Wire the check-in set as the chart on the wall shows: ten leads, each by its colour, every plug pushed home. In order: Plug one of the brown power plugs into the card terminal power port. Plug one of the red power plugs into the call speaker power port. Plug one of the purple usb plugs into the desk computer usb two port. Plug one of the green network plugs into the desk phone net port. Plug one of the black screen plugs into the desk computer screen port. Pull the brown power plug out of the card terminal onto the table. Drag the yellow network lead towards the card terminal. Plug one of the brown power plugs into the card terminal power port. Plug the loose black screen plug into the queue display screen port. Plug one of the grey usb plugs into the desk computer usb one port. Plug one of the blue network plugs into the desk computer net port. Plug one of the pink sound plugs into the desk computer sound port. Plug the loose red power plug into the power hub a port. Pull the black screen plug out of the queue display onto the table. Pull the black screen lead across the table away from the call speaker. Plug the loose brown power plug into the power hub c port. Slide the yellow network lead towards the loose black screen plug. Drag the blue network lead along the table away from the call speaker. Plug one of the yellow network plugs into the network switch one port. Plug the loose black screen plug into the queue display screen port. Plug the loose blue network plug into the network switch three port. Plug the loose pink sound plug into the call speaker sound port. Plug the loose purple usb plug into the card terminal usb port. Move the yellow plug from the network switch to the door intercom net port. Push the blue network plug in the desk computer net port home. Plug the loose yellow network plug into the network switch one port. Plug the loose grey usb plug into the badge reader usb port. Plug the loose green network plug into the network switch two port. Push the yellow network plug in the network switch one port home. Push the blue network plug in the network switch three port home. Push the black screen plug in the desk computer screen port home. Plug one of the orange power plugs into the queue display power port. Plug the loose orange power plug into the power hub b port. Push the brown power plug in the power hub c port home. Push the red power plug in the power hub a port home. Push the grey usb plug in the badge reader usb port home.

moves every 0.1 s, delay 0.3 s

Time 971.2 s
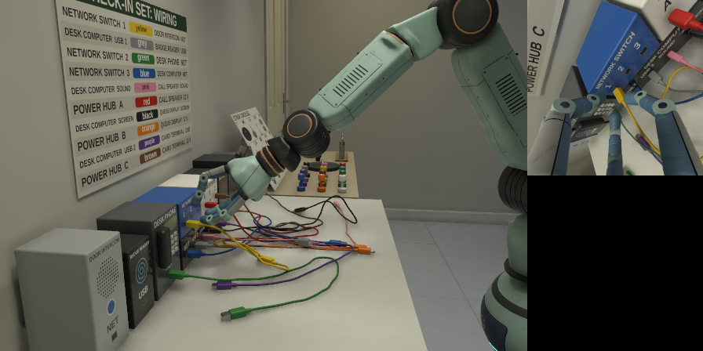C513 R469562453420559504559580496031t500477647i520512647m480512647e590474455

R494510501501507502500t500508497i490494495m510494495
R494507501501504501500t500497502i505503502m496503502
R495505500
R496503501i508505504m493505504
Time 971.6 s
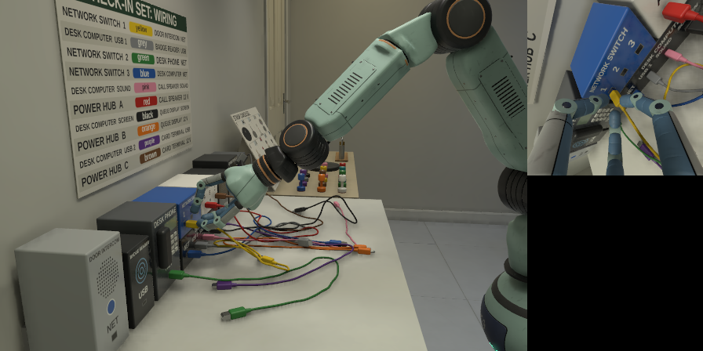C513 R467567453419557513556582490016t500482645i513507644m486507643e585477453

R497502501i503502502
R499500500i501501500m499500501
hold
hold
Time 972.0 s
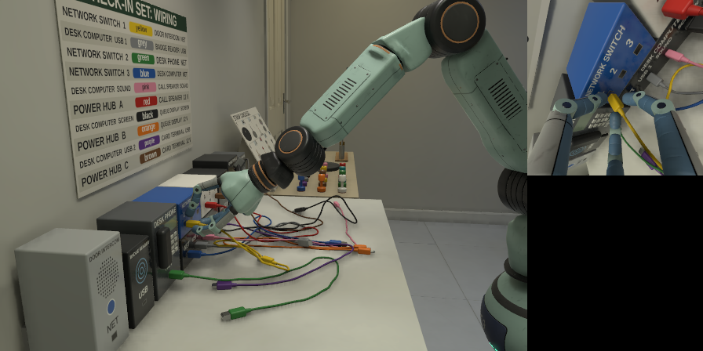C513 R465568454419557514556582490029t500478647i519511647m480512647e583478453

Rt500505500i496497500m505497500
Ri496498500
Rt500505500i496498500m505497500
Rt500505500i496498500m506497499
Rt500505500i496498500m506497499
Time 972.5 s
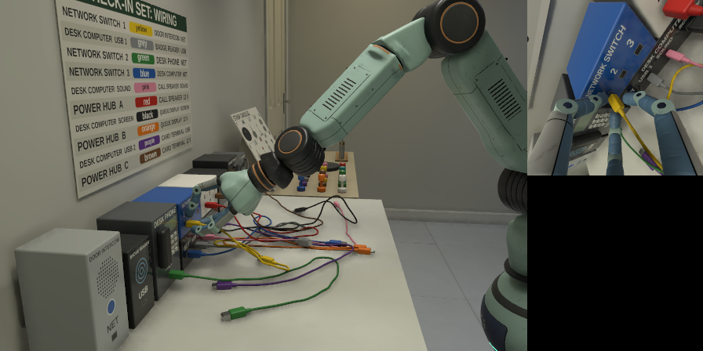C513 R465568453419557514556582490022t500482647i517510647m484509647e583478453

Rt500505500i498499500m501499499
R500500500t500505500i500500499
Rt500505500i500500499
Rt500504498i493496497m507497497
